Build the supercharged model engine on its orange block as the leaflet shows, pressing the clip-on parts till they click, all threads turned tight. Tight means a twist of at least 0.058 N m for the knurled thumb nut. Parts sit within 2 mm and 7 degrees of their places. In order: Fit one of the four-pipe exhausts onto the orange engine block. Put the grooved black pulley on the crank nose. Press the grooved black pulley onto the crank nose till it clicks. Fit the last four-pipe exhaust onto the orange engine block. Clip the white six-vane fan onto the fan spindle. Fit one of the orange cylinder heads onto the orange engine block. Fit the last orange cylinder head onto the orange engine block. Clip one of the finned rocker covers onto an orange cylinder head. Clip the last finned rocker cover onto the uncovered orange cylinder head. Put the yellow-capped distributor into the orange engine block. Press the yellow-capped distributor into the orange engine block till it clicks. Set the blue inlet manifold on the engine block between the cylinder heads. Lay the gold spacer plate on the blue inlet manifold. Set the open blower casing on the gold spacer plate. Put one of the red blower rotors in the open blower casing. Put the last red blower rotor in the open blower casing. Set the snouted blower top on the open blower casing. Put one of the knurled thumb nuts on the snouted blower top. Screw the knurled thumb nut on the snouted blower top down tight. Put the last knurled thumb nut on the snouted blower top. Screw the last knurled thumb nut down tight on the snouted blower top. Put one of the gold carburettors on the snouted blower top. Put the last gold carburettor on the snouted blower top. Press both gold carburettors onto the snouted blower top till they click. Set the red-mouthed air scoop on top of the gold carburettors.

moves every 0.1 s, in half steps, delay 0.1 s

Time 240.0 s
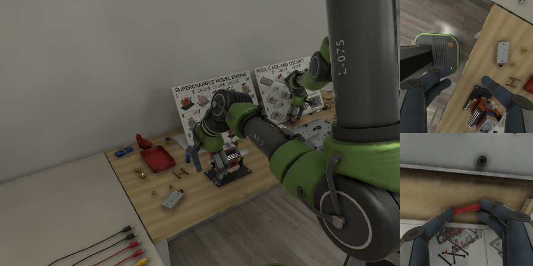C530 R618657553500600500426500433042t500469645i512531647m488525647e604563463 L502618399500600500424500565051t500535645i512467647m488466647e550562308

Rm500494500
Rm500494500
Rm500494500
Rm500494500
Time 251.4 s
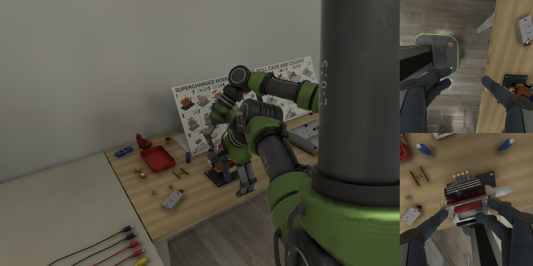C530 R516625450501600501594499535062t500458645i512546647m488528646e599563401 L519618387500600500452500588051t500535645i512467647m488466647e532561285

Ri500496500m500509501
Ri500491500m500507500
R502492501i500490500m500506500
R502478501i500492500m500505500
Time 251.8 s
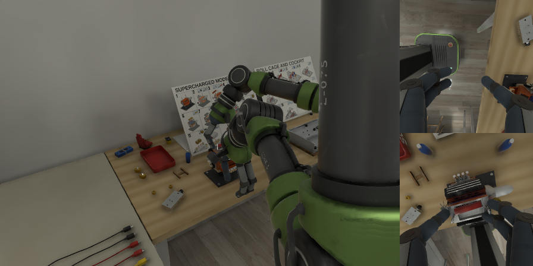C530 R516625450501600501594498535059t500463645i512542646m488535646e599563401 L519618387500600500452500588051t500535645i512467647m488466647e532561285

R500464500m500502500
R501454498m500498500
R501460498
R502472499
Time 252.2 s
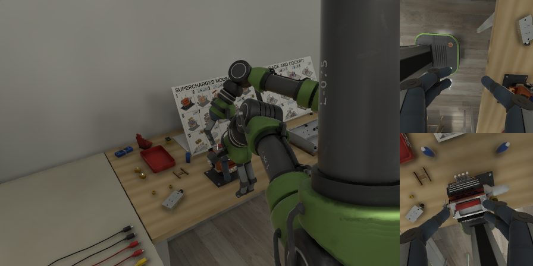C530 R516620450501600501594499535057t500463645i512536647m488537646e599564401 L519618387500600500452500588051t500535645i512467647m488466647e532561285

R502486499
hold
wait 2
R504506499
R508512500
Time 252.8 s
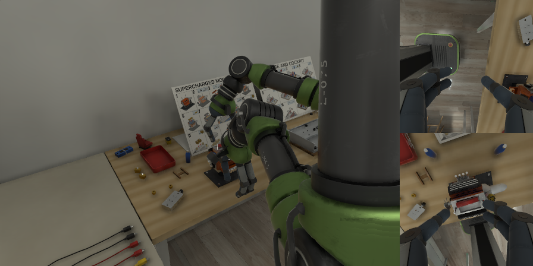C530 R516618450501600501594499535056t500463645i512536647m488536646e599564401 L519618387500600500452500588051t500535645i512467647m488466647e532561285

R510520501
R508522500
R506526500
R504526501
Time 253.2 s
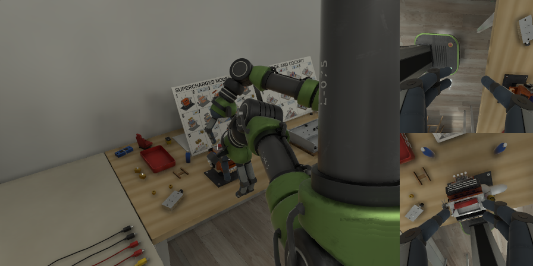C530 R517620450501600501594499535056t500463645i512536647m488536646e600564401 L519618387500600500452500588051t500535645i512467647m488466647e532561285

R506520502
R508514502
R510506503
R510502503
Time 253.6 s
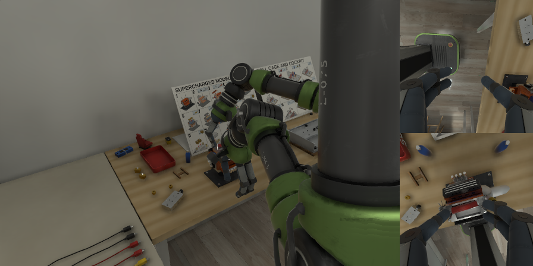C530 R517624450501600501594499535056t500463645i512536647m488536646e600564401 L519618387500600500452500588051t500535645i512467647m488466647e532561285

hold
hold
R501496498
R497492497
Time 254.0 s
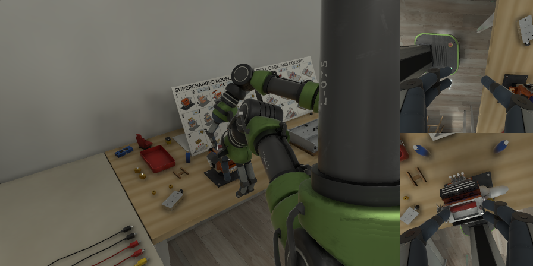C530 R518624451501600501594499535056t500463645i512536647m488536646e600564401 L519618387500600500452500588051t500535645i512467647m488466647e532561285

R493478496
R491466495
R492462493
R492466493
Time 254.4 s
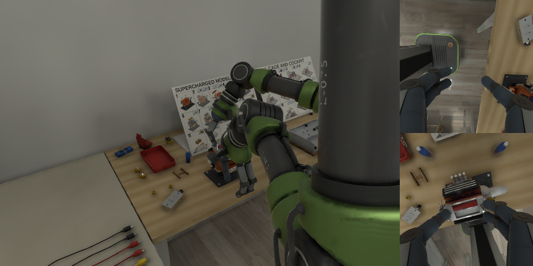C530 R517622451501600501594499535056t500463645i512536647m488536646e600564401 L519618387500600500452500588051t500535645i512467647m488466647e532561285

R493478494
hold
hold
hold
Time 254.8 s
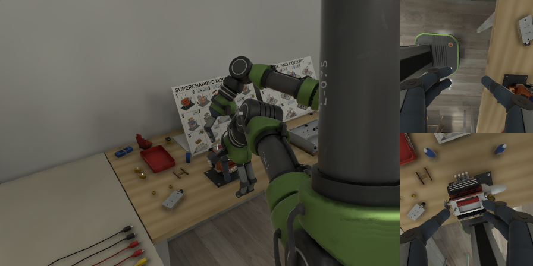C530 R516618450501600501594499535056t500463645i512536647m488536646e599564401 L519618387500600500452500588051t500535645i512467647m488466647e532561285

hold
R508480521499504502500t500498500i500502500m500502500 L508508507498476485500
R514458544501506504500 L514514515496452470500
R522424567504510509500 L516510523495430461500
R529400579505512512500 L511500528495420459500
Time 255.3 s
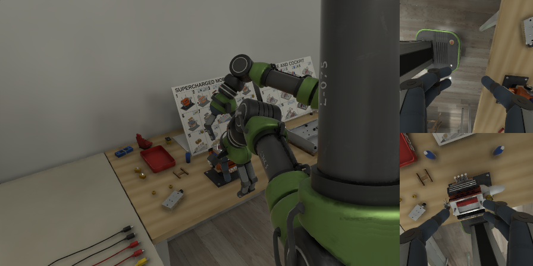C530 R517616452500600501594499534058t500462645i512537647m488537646e599563402 L520619388506600500445503583051t500535645i512467647m488466647e533562287

R545388588506514514500 L504488530495416461500
R565394592507514512500 L495482530496412463500
R588440592504512509500 L489482532496410465500
R604494587501510504500 L484484535496410470500
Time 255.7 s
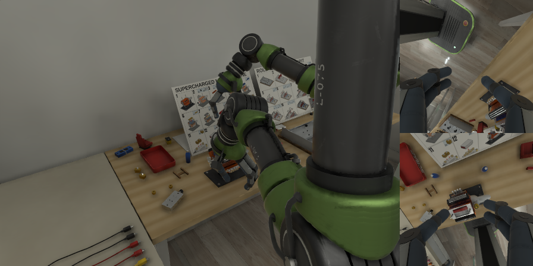C530 R522601465494600504596505528059t500461645i512537646m488538646e601563406 L521619392527596505417520552051t500535645i512467647m488466647e535565295

R612550574498510499500 L476488539496410472500
R614588560495510494500 L469494541495410474500
R612610545494510492500 L462502543495408474500
R613618535494508492500 L457508546495408476500
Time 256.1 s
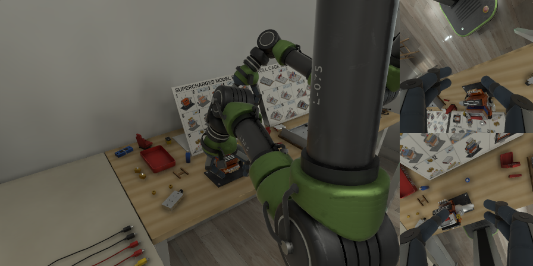C530 R538603478492600504597507522059t500461645i512537646m488538646e606563408 L519617398537591518407536508051t500535645i512467647m488466647e535567303

R615620527494510492500 L451516546494408477500
R620616525494512492500 L445522546492408477500
R627604529494514492500 L438528547492408479500
R631594536496518493500 L434534547489408480500
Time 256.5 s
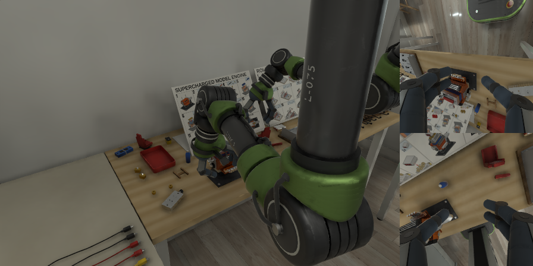C530 R555622483496600500598503517059t500461645i512537646m488538646e612565408 L512619406536587534420547463051t500535645i512467647m488466647e534569312

R626580554498520493500 L431542544489408482500
R614570567501520496500 L429548542486408483500
R583570564503516497500 L427554537484408485500
R554572549502510499500 L426556532482408484500
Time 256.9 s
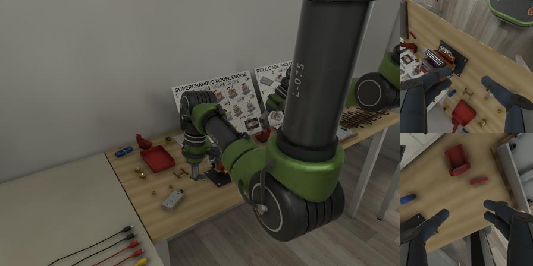C530 R575636490499600498600501507059t500461645i512537646m488538646e616564411 L501625414526586544453551428051t500535645i512467647m488466647e531569323

R528558527502506499500 L427560529480408484500
L429560523477408485500
R503512503 L432560518475408484500
L438558511473410484500
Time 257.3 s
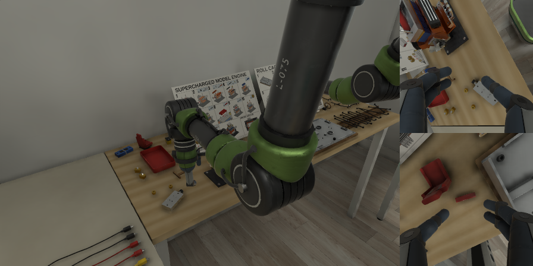C530 R581645497500600499600500503059t500461645i512537646m488538646e617561418 L489634419511589544497545411051t500535645i512467647m488466647e524569334

L446554505469410485500
L452548500465412484500
L459536496461414482500
L464526489459416484500
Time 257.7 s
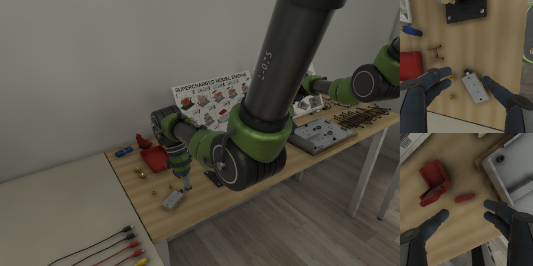C530 R582646497500600500600500502059t500461645i512537646m488538646e617561418 L480643421500595533544529415051t500535645i512467647m488467647e517566346

L466510480455418485500
L467496471453424488500
L476490474463446491500
hold
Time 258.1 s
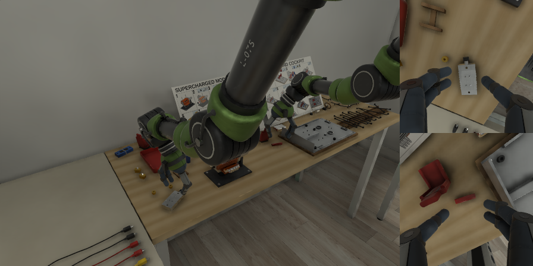C530 R582646497500600500600500502059t500461645i512537646m488538646e617561417 L475647418499600510578507438051t500535645i512467647m488467647e508560356

hold
L500498494
L501498498500498500500
L501498498
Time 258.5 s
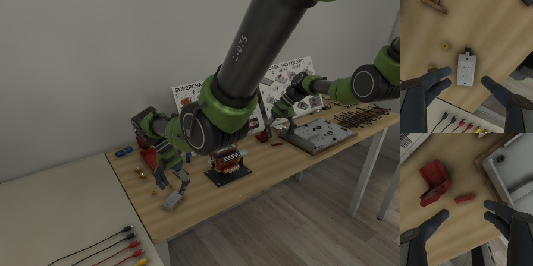C530 R582646497500600500600500502059t500461645i512537646m488538646e617562417 L473646416500600500586500449051t500535645i512467647m488467647e504558359

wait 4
R499498498
hold
hold
R499520496500494500500
R499542496502490501500
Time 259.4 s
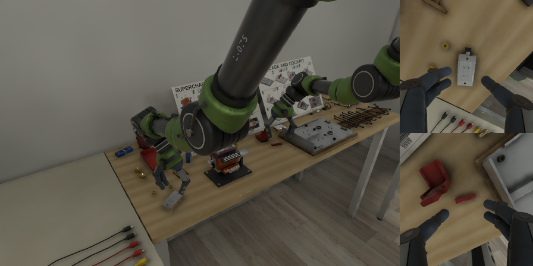C530 R581646497500600500600500502059t500461645i512537646m488538646e617561417 L473646416500600500586500449051t500535645i512467647m488467647e504558359

R499556496
R501554498502494501500
R501542498
R502530499
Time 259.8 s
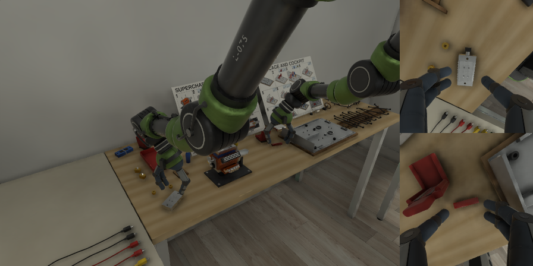C530 R581654497500600500600500507059t500461645i512537646m488538646e616560421 L473646416500600500586500449051t500535645i512467647m488467647e504558359

R501518498
hold
hold
hold
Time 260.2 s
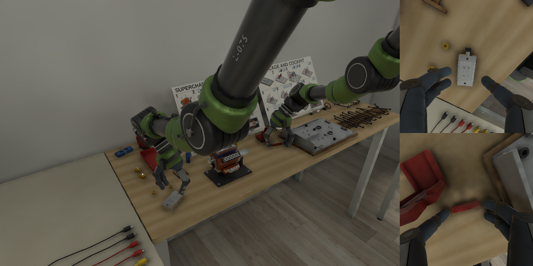C530 R581657497500600500600500507059t500461645i512538646m488538646e615558424 L473646416500600500586500449051t500535645i512467647m488467647e504558359

hold
Rt500504500i500496500m500496500
Rt500505500i500495500m500495500
Rt500505500
Rt500505500i500495500m500495500
Rt500505500i500495500m500495500
